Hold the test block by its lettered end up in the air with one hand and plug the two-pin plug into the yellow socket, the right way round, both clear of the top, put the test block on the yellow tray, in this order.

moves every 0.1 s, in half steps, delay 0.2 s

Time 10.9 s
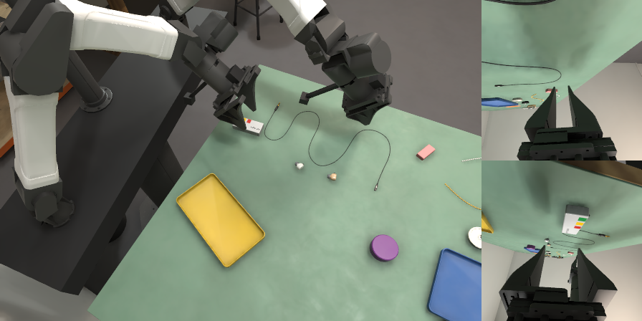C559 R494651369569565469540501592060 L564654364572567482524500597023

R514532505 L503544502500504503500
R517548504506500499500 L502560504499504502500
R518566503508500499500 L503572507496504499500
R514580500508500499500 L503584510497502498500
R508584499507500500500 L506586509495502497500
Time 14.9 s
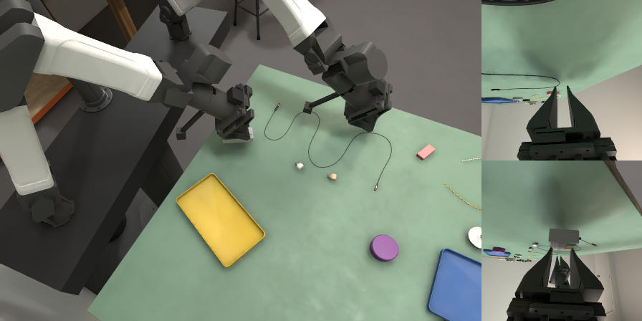C559 R493654362573568508492496600033 L567660362574563477526504596019

R482488502480440515500
R482494502480440518500
R482500504483440520500
R477512501484440523500
R471528496483440527500
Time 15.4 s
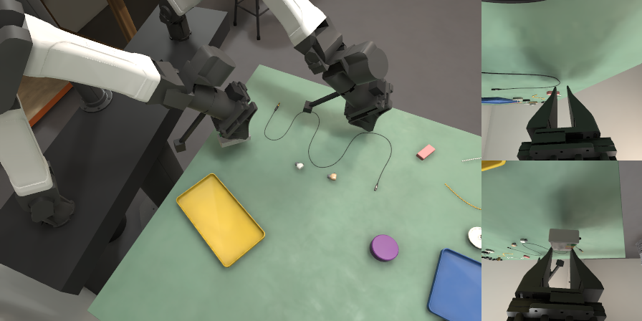C559 R491653362564574523462504593033 L567659362574563477526504596019

R469534495485440528500
R466534496486440530500
R465524497490438527500
R468512500495438524500
R470506501501438520500
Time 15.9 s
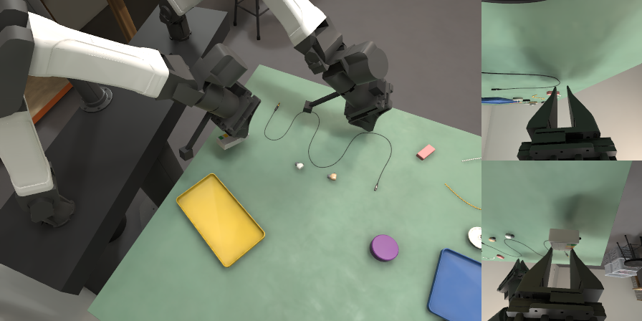C559 R488654362547582533436506576033 L567659362574563477526504596019

R473506500503438520500
R470508501506438519500
R470510501509438519500
R469508502513438516500
R466506503518440516500
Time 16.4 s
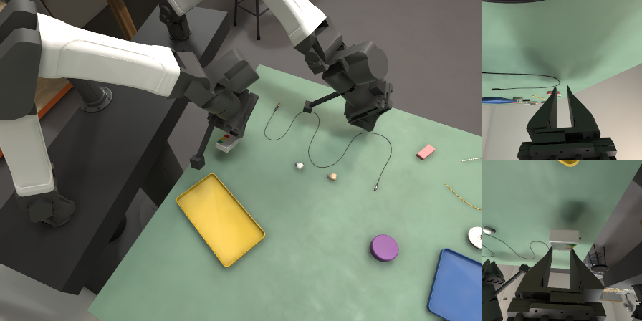C559 R486654362528585544415501553033 L567659362574563477526504596019

R468504504522440513500
R469504502526442511500
R470502504530444509500
R469500505534446507500
R470498508538448505500
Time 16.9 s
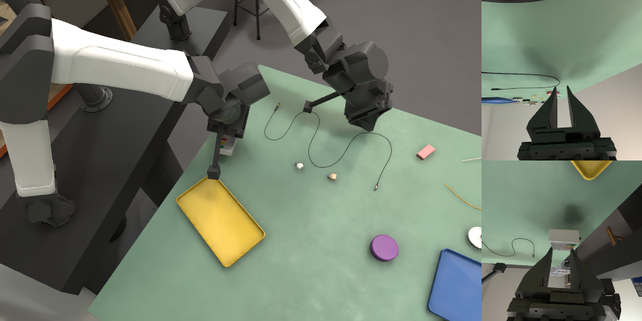C559 R482654362508583556403493524033 L567659362574563477526504596019

R471496509540450502500
R473496510540456499500
R479494509537464499500
R483494510532474500500
R487494511524482500500
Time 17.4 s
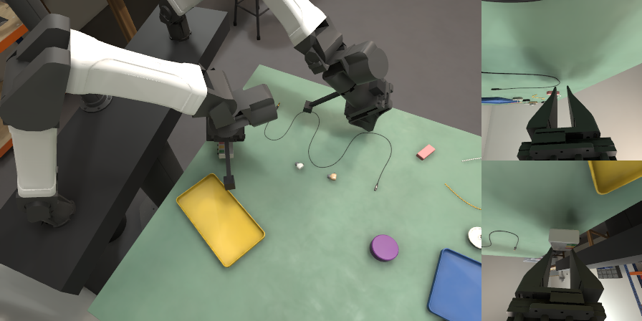C559 R478655361490572569401491496033 L567659362574563477526504596019

hold
hold
hold
hold
R504512512507498500500 L504500498500496500500
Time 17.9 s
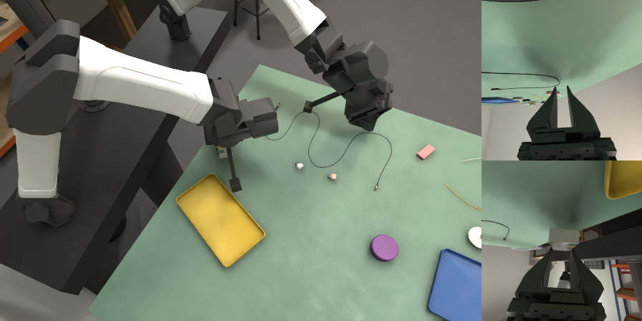C559 R476654362484564575402494484033 L567659362574563477526504596019

R508524520510496497500 L502512497502492501500
R505540528 L502522494502488501500
R500554532509498501500 L503530490503484500500
R498558528 L506534487501484498500
R493556524 L506538485500486497500
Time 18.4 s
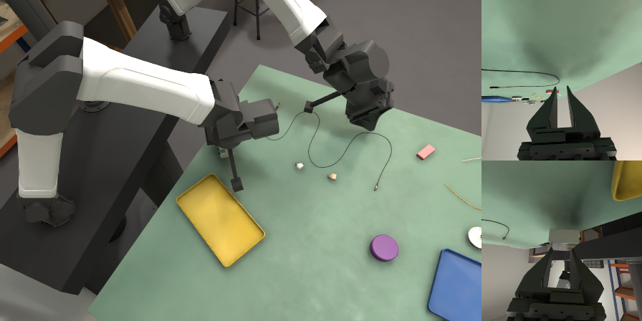C559 R477656364484563576402496482033 L568658361576562478524505597019

R492546521 L501542488500490500500
R496534517 L500540493502492501500
R497526515 L503532495
R494524513 L500532497502496501500
R489532502498500506500 L473566510508500513500
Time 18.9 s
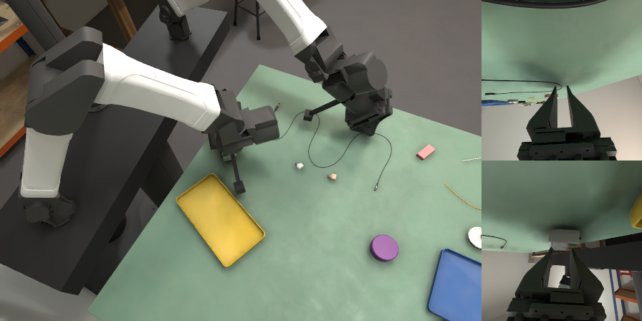C559 R477662366484562577402496482033 L567663360576562482520504598019

R484540491491500509500 L445604525515504528500
R478544487487500511500 L422638540523506541500
R473548483486500512500 L403666554529506550500
L399670556530506551500
L401668557
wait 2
R481536489490500510500 L401666557530506548495
R487522494494500505511 L401666557530506548491
R496510499499500502500
R502498504501500498500
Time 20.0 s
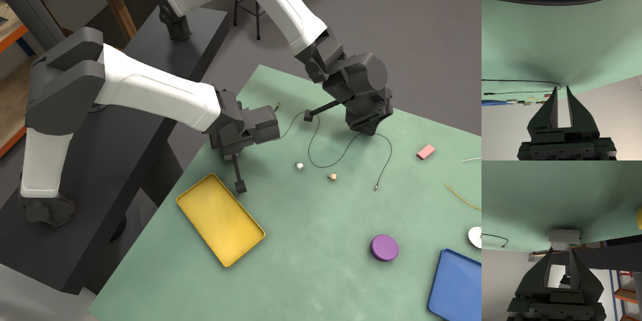C559 R478662366484562577402497482033 L567664360576563482520504598015

R504494505502498497510 L402666555529506550497
hold
L402666555529506550493
hold
R502492504
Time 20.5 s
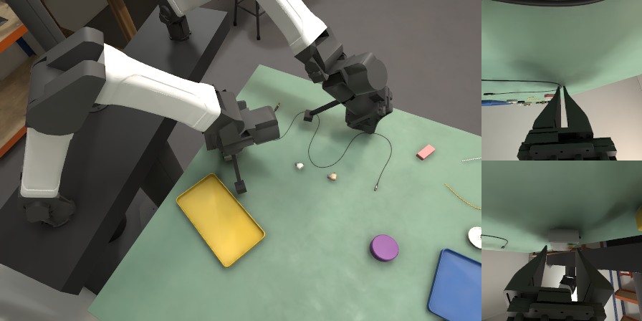C559 R478662366484562577402497482054 L567664360576563482520504598006

R504470498503498495500
R507446490503500495500
R503424478498510499500
R503404468494522501500
R522394462495536494500
R536402457494548491500 L405658555528506547500
R532426454495556494500 L417622541521506539500
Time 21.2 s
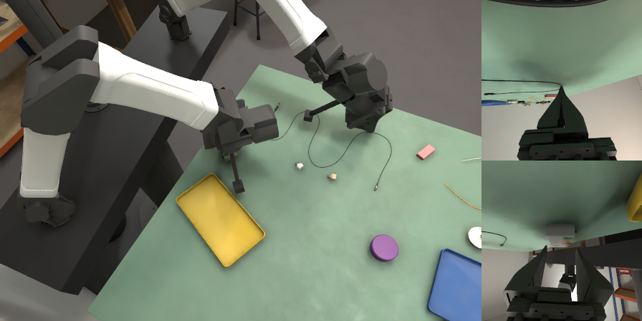C559 R478658364485562577401496484054 L567664360576563482520504598000

R536448457495560497500 L431578527514506529500
R537458462498556496500 L447532516508504520500
R538460468501550496500 L460490508502502511500
R535464475502540494500 L466462503501502506500
R528470481502532494500 L473444500500500503500
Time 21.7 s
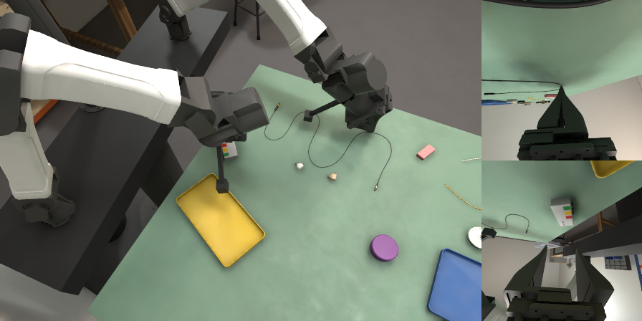C559 R481645358506564577400498510054 L567663360576562482520504598000

R522478486500522493500 L479440495500500500500
L489442492
L492450494497498498500
L495460497
hold
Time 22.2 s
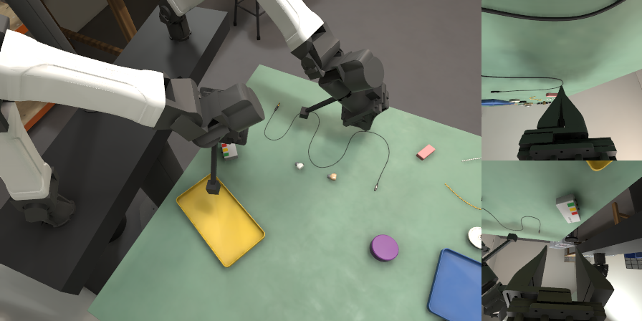C559 R484642356518563576403498525054 L565660360575563482520504598000

hold
R519484484496512492500 L498462496497498498516
R526480477493520493495
R539478466490532493500
R547476458486544495497
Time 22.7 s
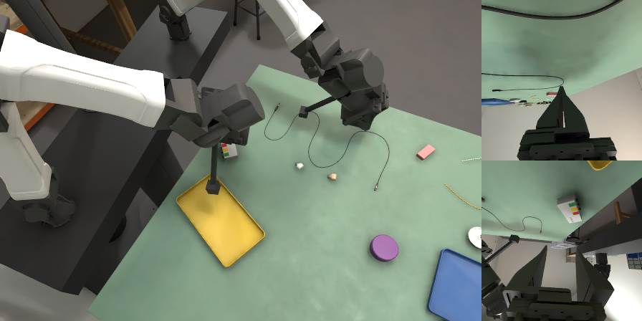C559 R484642356520564575404498527049 L564659361575564482520504598016

R555476451486554495500
R557478447485560497497 L501462496
R557480445485562497500 L507468497496502495500
R556482442488564496496 L513480502493504495500
R553484439489566495500 L511514508497506498500
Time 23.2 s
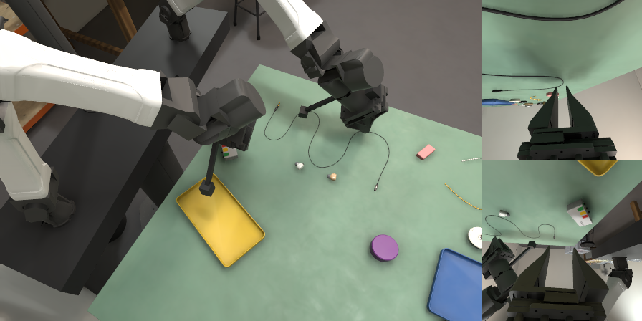C559 R489642351532569565411498546043 L564660361575564482520503598016

R552482437492568494497 L507546510500508503500
R550482437493568493500 L505554511
R547484438495568494497 L503554510
R546484439497568490500 L500554507502504504500
R547486440498568489497 L490558507504504508500
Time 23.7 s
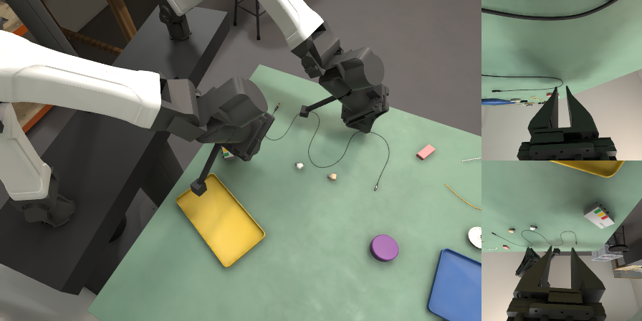C559 R496642343548574547430500572033 L566661362575563481521504598016

R547488440499568487500 L470578515510506517500
R546490439501568488497 L447604526518506527500
R546496439502568487500 L427626537525508535500
R543504440502568487497 L413644546530510541500
R538518439504566488500 L412648551529510542500
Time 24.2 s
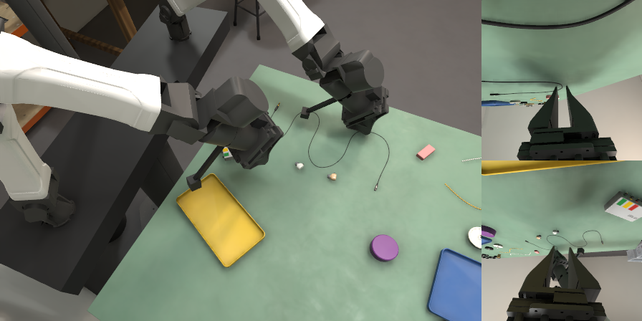C559 R502642336562573528458502591027 L565663361574564480522504597016

R533528440504564491500
R528530444504560491500
R524530449504552491500
R519526459503542492500
R515520469502532494497
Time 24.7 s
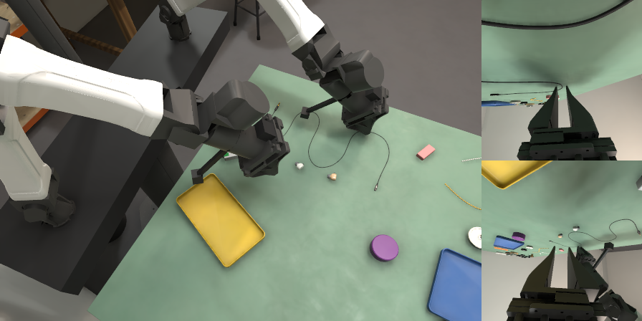C559 R507642328572569508488501599024 L565664361574564480523504597016

R512516476501522496497
R508518481501516498500
hold
R503520485
hold
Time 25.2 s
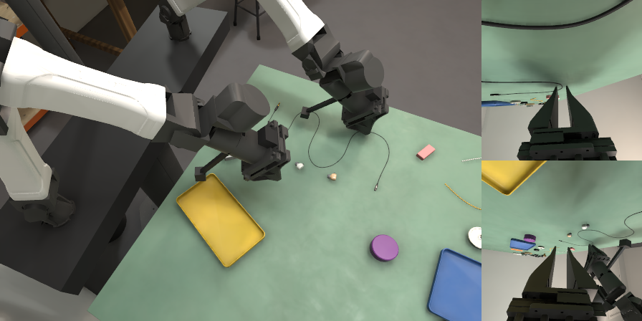C559 R509643325575566500501500600021 L565664361574564480523504597016

hold
L414644552529508542493
hold
hold
hold
L415644550529508542491
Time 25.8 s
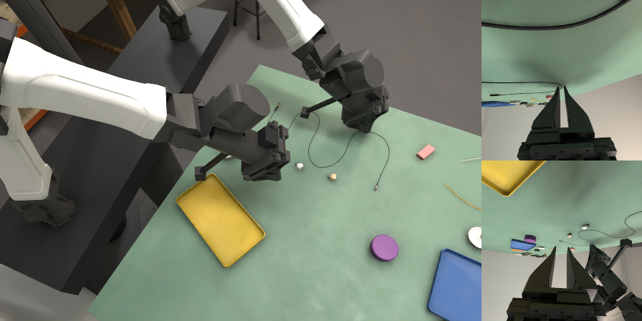C559 R509643325575566499501499600021 L565664361574564480523503597009

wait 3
L435616540523506533500
L455588529517504524500
L470560518512504518500
L483536507507502510500
L491518499502502504500
L497500493500502500500
L493490493
L486482495
L482476497500500500500
L478470499500498500500
L478464499497498498500
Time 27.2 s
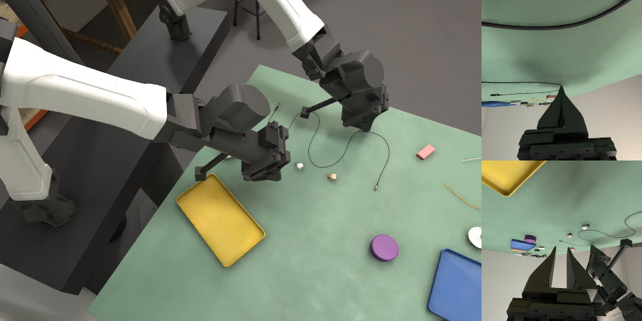C559 R509643325575566499502499600021 L565662361575564480523504597000

L480456498495498494500
L482456497493498493500
L488454496
hold
L501454491
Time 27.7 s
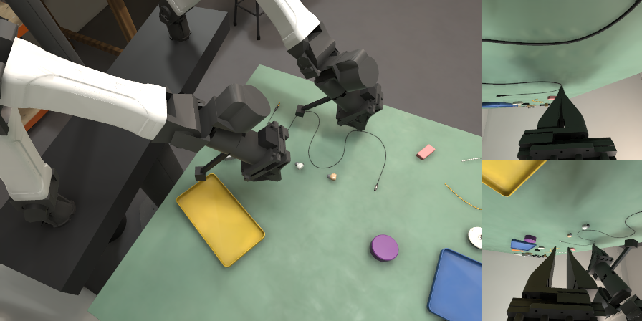C559 R509643325575566499502499600021 L562662362574565481523503597000

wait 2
L511446491493502493500
L516438492493506493500
L519434491492508494500
L519430491492510494516
L518430488
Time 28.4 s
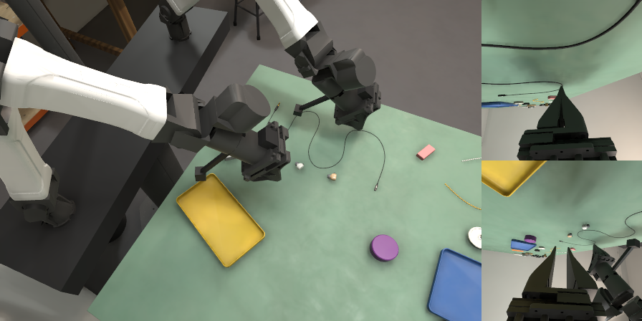C559 R509643325575566499502499600021 L561661363574565480523503597000

hold
hold
hold
hold
L509454494496504495500
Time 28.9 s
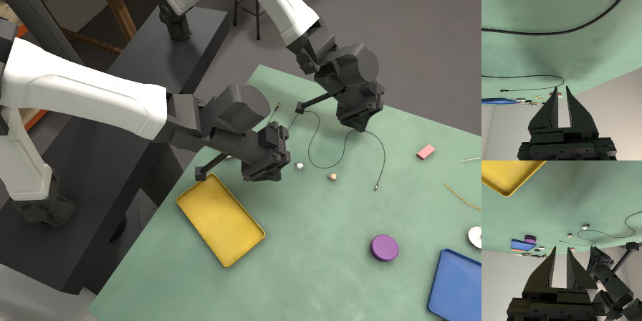C559 R509643325575566499502499600021 L562659362573564477526504596016

L504492501500504500500
L499532504502504504500
L500548507504506505500
L496560512504506508500
L479584519511506515500
L458606529517508524500
L441618534522508531500
L429622541525508535500
L428626542525508535500
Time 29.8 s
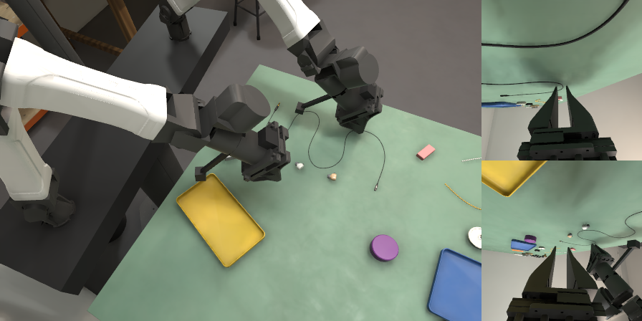C559 R509643325575566499502499600021 L562663362572566477527504596016

L430624543525508535497
hold
L432622545525506535497
hold
L432622545525506535497
hold
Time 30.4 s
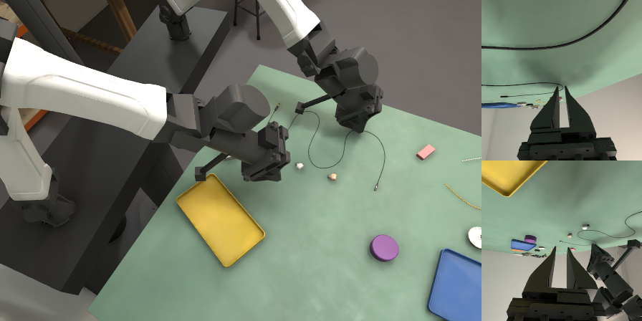C559 R509643325575567499502499600021 L561664362571566477528503596012

L432622545525506535497
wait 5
L433596536521508529500
L435568525515510523500
L438540515512512518500
L438518508507514515500
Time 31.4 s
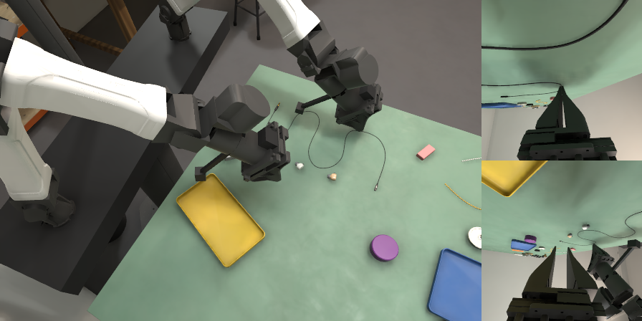C559 R509643325575567499502499600021 L561663362571566477529503596001

L426514511508518516500
L411514518508522516500
L399516524510526514500
L395518526506526512500
L399518524505526511500
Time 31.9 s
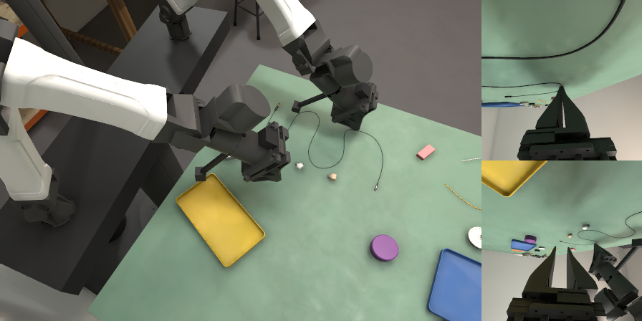C559 R509643325575567499502499600021 L558662363571566474531504595000

L401520523503526510500
L400520520504526508500
L395522521504526508500
L388524519506528509500
L386526519505526511500
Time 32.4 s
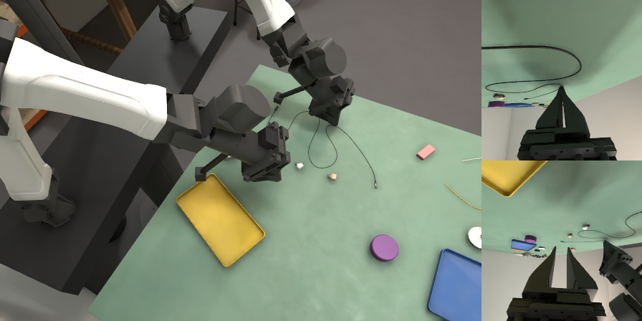C559 R509643325575567499502499600021 L545663367568566467540504591001

L386526522505520511500
L387524525506514509500
L385524524
L383522523507510510500
L383522523507510510500
